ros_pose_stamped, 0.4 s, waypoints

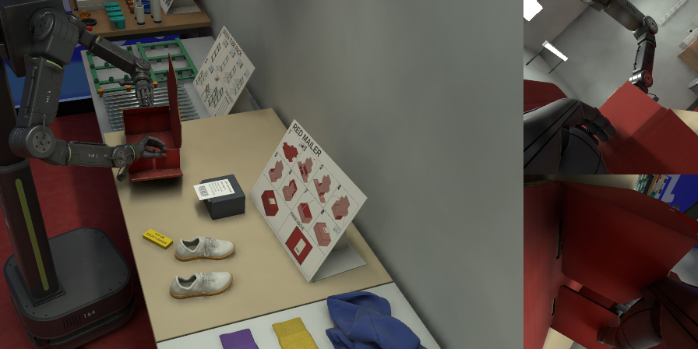R 333 -282 69, 87 -33 -37, 35 94 1, 0, tips 12 33 105, 18 44 106, 3 45 106, -10 35 101, -24 40 92. L 385 -26 99, -22 -64 -73, 28 68 -68, 50, tips 12 -8 104, 17 -70 105, 3 -71 105, -10 -71 102, -23 -73 91. Base. Camera -369 -1810 1241, 47 64 -60, 82 -57 4
right_pose: {position: {x: 0.3327, y: -0.2817, z: 0.0695}, orientation: {x: 0.150, y: 0.813, z: -0.098, w: 0.555}}
right_gripper: {position: 0.0000}
right_thumb: {thumb_x: 0.0116, thumb_y: 0.0329, thumb_z: 0.1047}
right_index: {index_x: 0.0177, index_y: 0.0441, index_z: 0.1061}
right_middle: {middle_x: 0.0032, middle_y: 0.0450, middle_z: 0.1060}
right_ring: {ring_x: -0.0097, ring_y: 0.0352, ring_z: 0.1009}
right_little: {little_x: -0.0235, little_y: 0.0400, little_z: 0.0916}
left_pose: {position: {x: 0.3846, y: -0.0256, z: 0.0987}, orientation: {x: -0.175, y: -0.914, z: 0.361, w: 0.053}}
left_gripper: {position: 0.0501}
left_thumb: {thumb_x: 0.0123, thumb_y: -0.0077, thumb_z: 0.1044}
left_index: {index_x: 0.0173, index_y: -0.0703, index_z: 0.1051}
left_middle: {middle_x: 0.0035, middle_y: -0.0705, middle_z: 0.1050}
left_ring: {ring_x: -0.0102, ring_y: -0.0713, ring_z: 0.1018}
left_little: {little_x: -0.0233, little_y: -0.0725, little_z: 0.0913}
base: {forward: 0.0000, left: 0.0000, turn_left: 0.000}

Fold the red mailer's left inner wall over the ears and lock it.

right_pose: {position: {x: 0.3322, y: -0.2826, z: 0.0652}, orientation: {x: 0.149, y: 0.810, z: -0.101, w: 0.558}}
right_thumb: {thumb_x: 0.0099, thumb_y: 0.0409, thumb_z: 0.1020}
right_index: {index_x: 0.0170, index_y: 0.0371, index_z: 0.1037}
right_middle: {middle_x: 0.0034, middle_y: 0.0431, middle_z: 0.1052}
right_ring: {ring_x: -0.0099, ring_y: 0.0366, ring_z: 0.1016}
right_little: {little_x: -0.0234, little_y: 0.0400, little_z: 0.0916}
left_pose: {position: {x: 0.3738, y: -0.0538, z: 0.0779}, orientation: {x: -0.179, y: -0.958, z: 0.222, w: 0.043}}
left_gripper: {position: 0.0504}
left_thumb: {thumb_x: 0.0126, thumb_y: -0.0085, thumb_z: 0.1040}
left_index: {index_x: 0.0174, index_y: -0.0703, index_z: 0.1052}
left_middle: {middle_x: 0.0035, middle_y: -0.0712, middle_z: 0.1055}
left_little: {little_x: -0.0234, little_y: -0.0718, little_z: 0.0916}
base: {forward: -0.0001, left: 0.0000, turn_left: 0.000}
